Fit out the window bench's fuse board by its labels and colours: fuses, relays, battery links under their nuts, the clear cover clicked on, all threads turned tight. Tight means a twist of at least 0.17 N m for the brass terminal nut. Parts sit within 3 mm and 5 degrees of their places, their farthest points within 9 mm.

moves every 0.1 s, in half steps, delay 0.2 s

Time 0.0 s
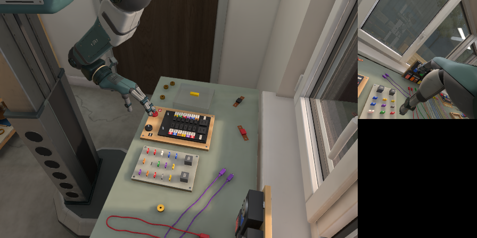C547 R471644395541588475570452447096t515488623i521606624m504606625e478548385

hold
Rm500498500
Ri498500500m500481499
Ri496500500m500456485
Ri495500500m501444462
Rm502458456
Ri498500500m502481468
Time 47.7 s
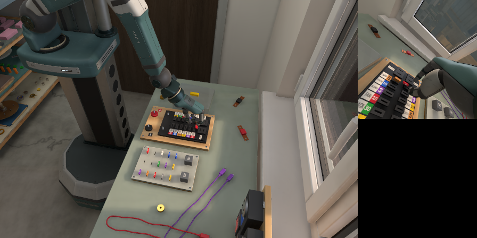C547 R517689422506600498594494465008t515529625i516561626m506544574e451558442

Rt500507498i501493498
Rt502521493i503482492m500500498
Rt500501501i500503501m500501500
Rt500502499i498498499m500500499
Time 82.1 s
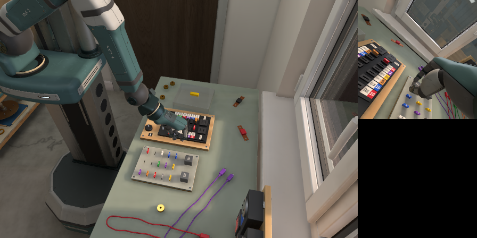C547 R500685396509600498595491472004t515533624i516561625m506544574e440552413

hold
hold
hold
hold
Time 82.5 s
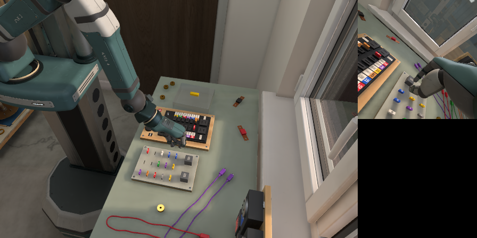C547 R499685391508600498596491472005t515532624i516561625m506544574e439552405

hold
hold
R500508500
R500520500
R500540500
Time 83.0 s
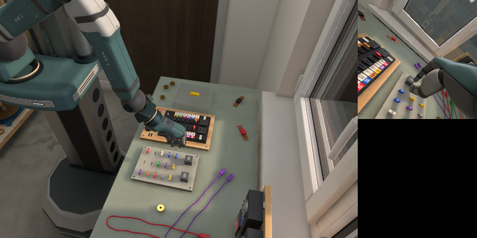C547 R499685391508600498595491472005t515532624i516561625m506544574e439552405

R500554500
R500556500
R499548502
R499534502
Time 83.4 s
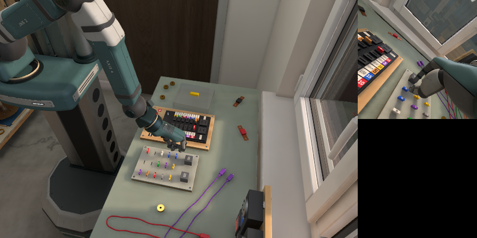C547 R499694391508600498596492472005t515532624i516561625m506544574e444561403

R500520500
R500508500
hold
hold
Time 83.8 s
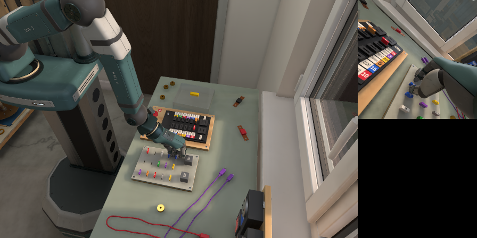C547 R499701391508600498596491472005t515532624i516561625m506544574e446565403

hold
R498500499t500504500i500498500
hold
Rt500504500i500497500
Rt500504500
Ri500497500
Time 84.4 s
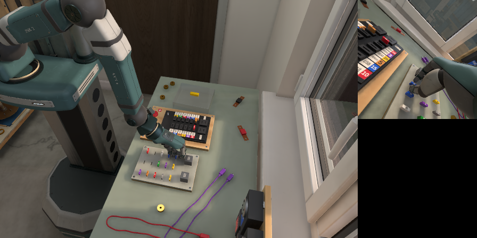C547 R499701391509600498595491472002t516535624i516560625m506544574e446565403

Rt499504500
Rt499504500i500497500
Rt499500500i500501500
Rt501503499i501497499m500500499
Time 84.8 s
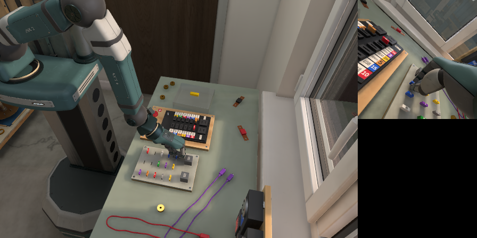C547 R499701391508600498595491472000t515538624i516557625m506544574e446565403

Rt501507497i501493497m500500497
Rt501509497i501491497
Rm500500497
Rm500500497
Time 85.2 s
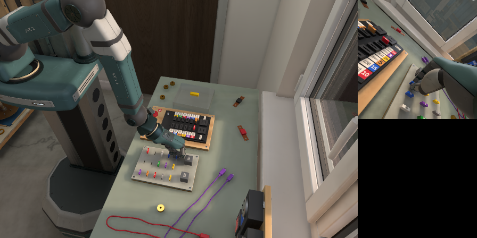C547 R499701391508600498595491472000t515540624i516556625m507544572e446565403

Rm500500497
Rm500500497
Rt501509497m500500497
hold
R500498500m500500497
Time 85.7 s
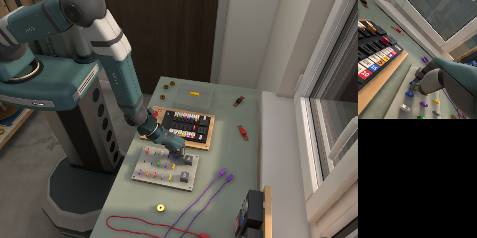C547 R499701391508600498595491472000t515540624i516555625m507544568e446565403

R498492499
R497484501m500500497
R499466502
R502452495
R512456473500504500500
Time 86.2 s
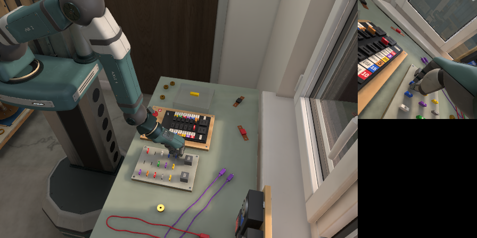C547 R499699391508600498595491472000t515540624i516555625m507544565e446564403

R521468452500508500500
R523480453500508500500
R514490467500506500500
R505496483
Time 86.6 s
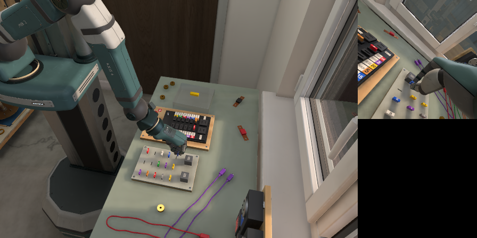C547 R501691386508600497595491469000t515540624i516555625m507544563e442557402

hold
hold
hold
B497500500
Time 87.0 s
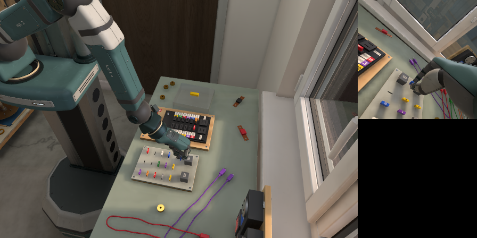C547 R503689382508600497594491466000t515540624i516555625m507544563e441557400

B487500500
B473500500
B459500500
R501498503 B449500501
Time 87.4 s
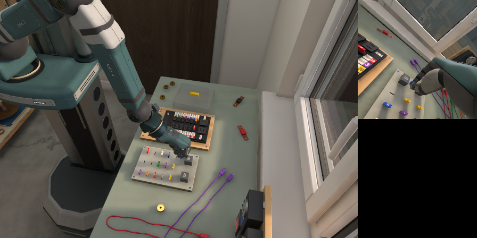C547 R504690387508600497594491466000t515540624i516555625m507544563e442557405

B442500501
B439500500
B439500500
B443500500
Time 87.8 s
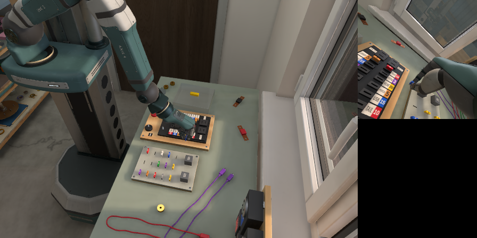C547 R509689407508600497594491466000t515540624i516555625m507544563e446557422

B450500501
B461500500
B474500500
B488500500
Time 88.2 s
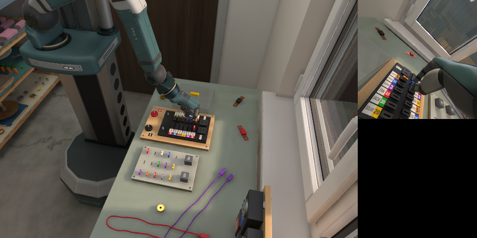C547 R514689430508600497594491467000t515540624i516555625m507544563e451557446

hold
hold
hold
hold
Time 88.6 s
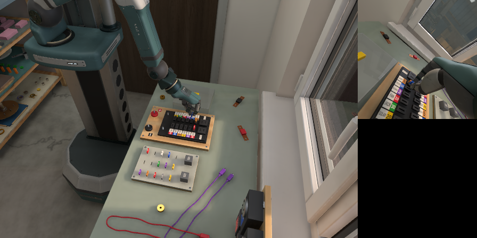C547 R515689434508600497594491466000t515540624i516555625m507544563e452557453

hold
hold
R499508497498498499500
R498516495496498498500
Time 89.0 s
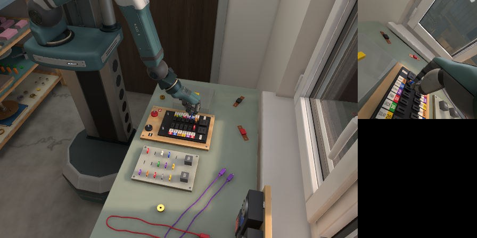C547 R515689435508600497594491467000t515540624i516555625m507544563e452557453

R498518495497498497500
R498516495497498497500
R499510497
hold
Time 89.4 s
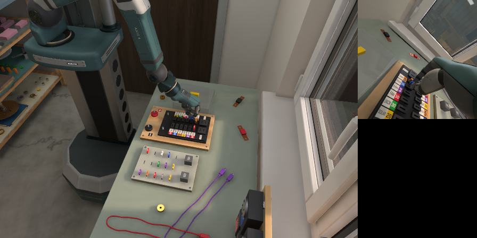C547 R514692434510599495594489468000t515540624i516555625m507544563e454559452

R498500499500500500500
hold
Rt502509497i501494498m500501499
hold
R499502502
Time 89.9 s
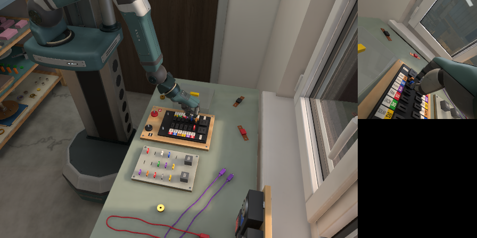C547 R514693433510599494594488468000t515540624i516555625m507544563e454561451

R499504502
R499504502
R499506502
hold
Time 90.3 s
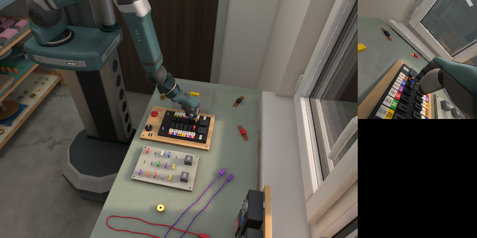C547 R514694433510599494594488468000t516540624i516556625m507545563e454561451

hold
hold
R498506499t502513495i502487495m500500501
R496510498t503519492i504481492
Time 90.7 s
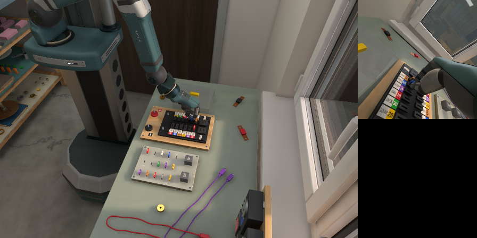C547 R514694434510599494594488468000t516541624i516556625m507545563e455561451

hold
Ri502480491
R497506501t502516493i497479490m500500499
hold
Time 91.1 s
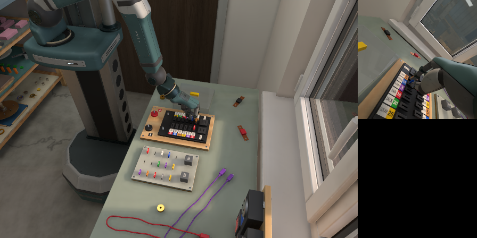C547 R514695433511599494594488468000t517543623i524556625m507545563e455562451

Rt505516493i501480491
R496506498
R495506498
R495506498
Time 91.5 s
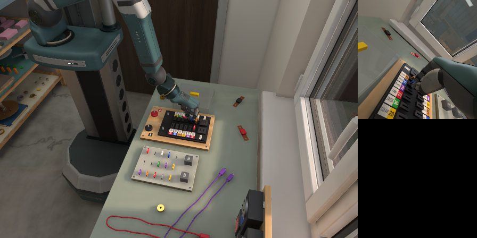C547 R514695434511599494594488468000t514543623i517556625m507545563e455562451

hold
Rt506516493
hold
Rt507521490i504476488
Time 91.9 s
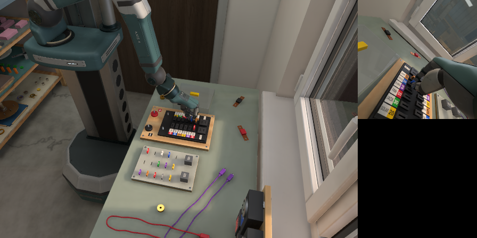C547 R514695434511599494594488468000t515543623i517556625m507545563e455562451

R496508500t508532482i507465479m500500501
R496512500t508534480i507464477
R496512500
R496514500i508464477
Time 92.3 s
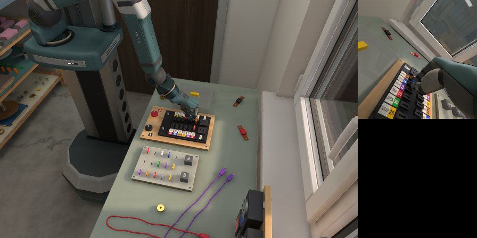C547 R514695434511599494594488468000t515543623i516556625m507545563e455562451

R493518501
R490522502
R490526502
R488528501t505533480m500500499
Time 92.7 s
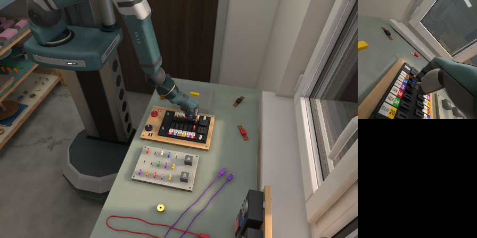C547 R513695434512599494594487468000t515544622i517556625m507545563e455563451

R488526501
hold
R494516499
R496508498
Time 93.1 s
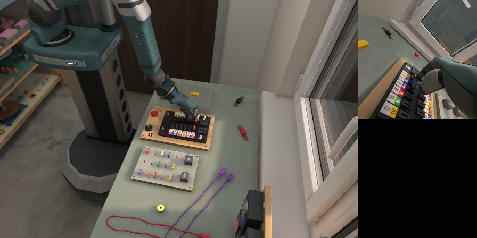C547 R513696434512599494594486468000t514545622i516557625m507545563e456563451

R496508498
hold
hold
R498506499t505526486i506468482
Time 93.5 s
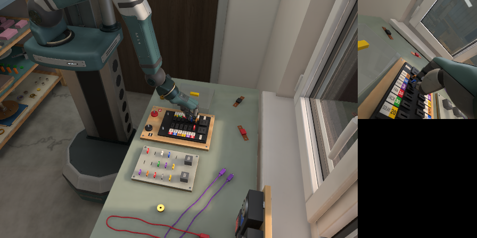C547 R513696434511599494594487468000t514545622i516557625m507545563e455563451

R501506498t505520491i505474488m500500499
R501504498t504513495i503481492
R501502498t503507498i502488496
Rt502505498i501491497
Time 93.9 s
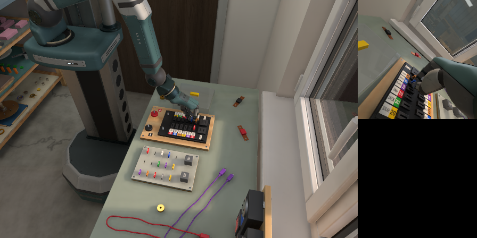C547 R514696434511599494594488468000t514544622i516557625m507545562e455563451

R503502499t502504499i501493498
Rt501503499i500495498m500500501
Rt502502500i501497499m500500502
Rm500499503
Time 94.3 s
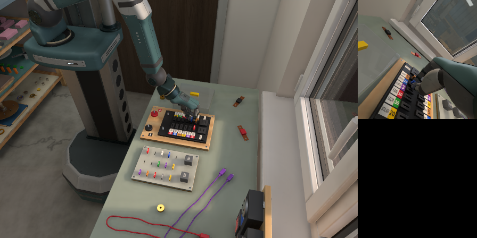C547 R514696434510599494594488468000t514542623i516557625m507545562e455563451

Rt501502500i500498500m500499503
Rt501502500i500499500
Rt500501500m500501499
R500500500t500500499i500501500m500500498
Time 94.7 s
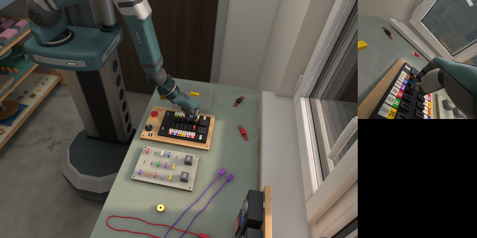C547 R514696434510599494594488468000t514540624i516556625m507544565e455563451

Rm500500498
Rm500500499
R500498500
R501496498t500501500
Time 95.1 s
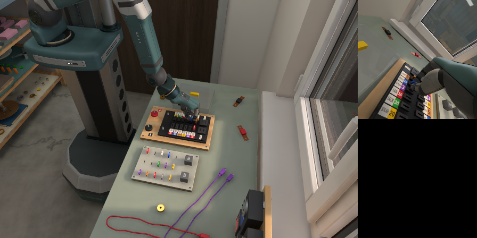C547 R514696434510599494594488468000t514539624i516557625m507544563e455563451

R503492499
R503486499
R502484501
R502484501t500502500
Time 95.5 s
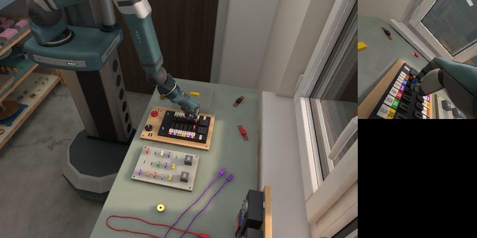C547 R514694434510599494594489468000t514539624i516557625m507545563e455562451

R500482500i500500499
R500480500
R500486500i500499499
hold
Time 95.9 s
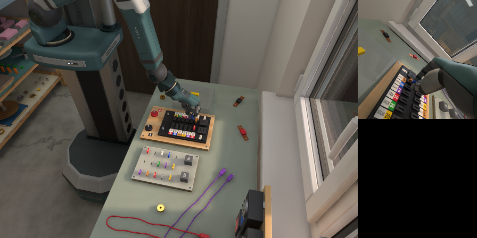C547 R515691433510599494594488468000t514540624i516558625m507545563e453559452

hold
R497504501502500505500
R493508501502500510500t500501499i500498500
R490510502503500512500
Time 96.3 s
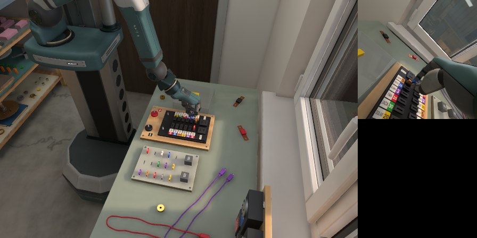C547 R514690434510599495594489468000t514540624i516558625m507545563e453558452

R490512502505500513500
R492514503504500511500
R495516502i500498500
R497516501501500503500
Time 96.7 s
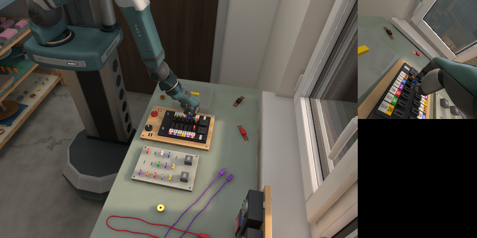C547 R512692434501600498595498468000t514540623i516558625m507545563e453558452

R500512500
R500508500i501498499
R500506500
R498504499
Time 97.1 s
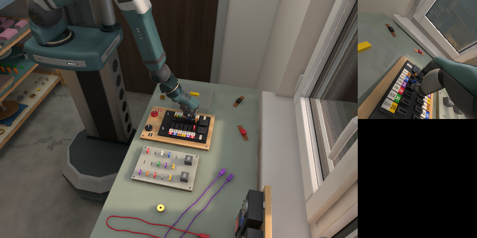C547 R512695434499600498595500468000t514540623i516557625m507545563e454560452

hold
hold
Rt501501500
Ri500498500
R502500501
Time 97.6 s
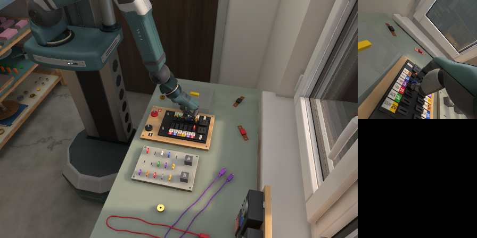C547 R512696434499600498595500468000t514540623i517557625m507545563e454561452

hold
hold
Rt500502500
Ri499499499
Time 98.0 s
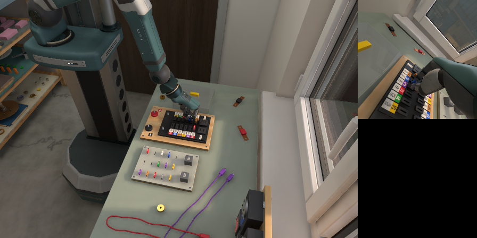C547 R512696434499600498595500468000t514539624i517557625m507545563e454561452

hold
hold
hold
Ri500498499
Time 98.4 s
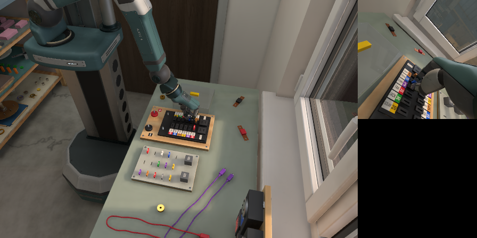C547 R512696434499600498595500468000t514540624i516557625m507545563e454561452

Rt501499499i500501499
hold
hold
Rt500499500i500501500
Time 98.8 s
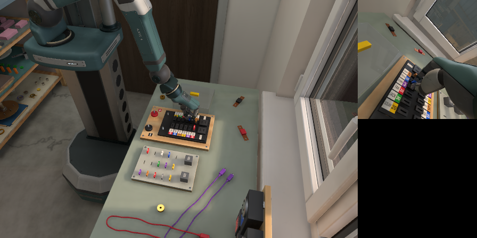C547 R512696434499600498595500468000t514540624i516558624m507545563e454561452

Rt500499500i500501501
Rt501497501i500503501m499499511
Rt501502499i500498499m499499510
Rt500495501i499501501m499500509
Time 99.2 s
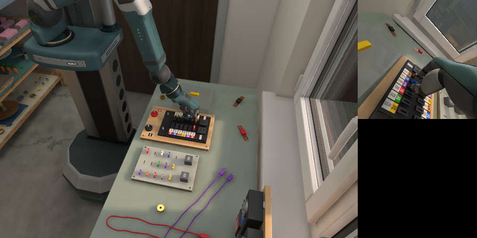C547 R512696434499600498595500468000t515539623i516559624m507545563e454561452

Rt500496501i499501501m500500502
Rm500500502
hold
Ri499502501
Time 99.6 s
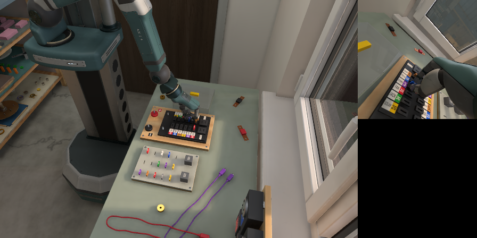C547 R512696434499600498595500468000t515535624i516558625m506544573e454561452

Ri499503501
hold
hold
R501500498497500497500t500505500i500497501
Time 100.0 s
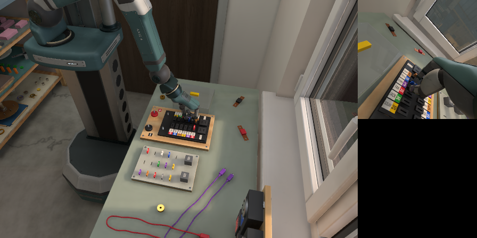C547 R512696434499600498595500468002t515534624i516558625m506543574e454561452

R501500498497500492500i500496500
R501500498498500490500t500505500i501495500
R501500498497500492500t500502500i501495500
R503500499498500495500t501505498i501495498m500500499
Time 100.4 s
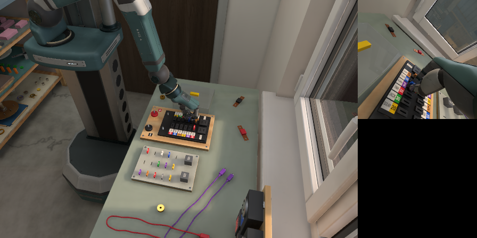C547 R512696434502600497595497468000t515537625i516556626m506543574e454561452

Rt501509497i501492497m500500497
Rt501512496i501492496
Rm500500497
Rm500500497
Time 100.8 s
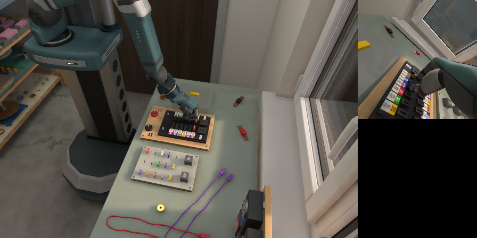C547 R512695434506600496595493468000t515535625i517552625m506543573e455561451

R503494499m500500497
R504488500i501494498m500500497
R504484500m500500497
R503482499
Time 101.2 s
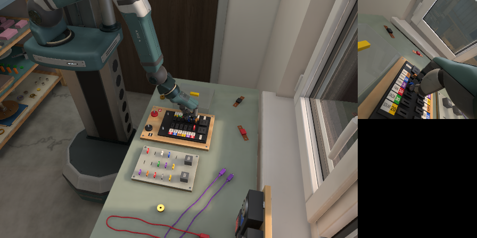C547 R512695434506600496595493468000t515536625i517552624m506544569e454561451

R507484499499500497500t501508497i501491496m500500497
R511488496
R508494497m500500497
hold
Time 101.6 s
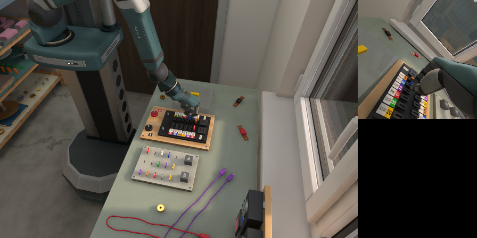C547 R514692434507600496595492468000t515538624i516553625m506544566e453559452

hold
R500504500503502503500i501492497m500501499
R500510500506502507500
R503512499506502507500
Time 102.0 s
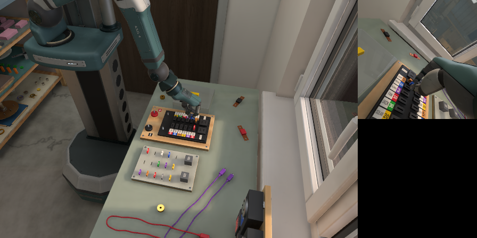C547 R515691433507600495594492468000t515537624i517552625m506544564e453558452

R503510499504502506500
hold
hold
hold
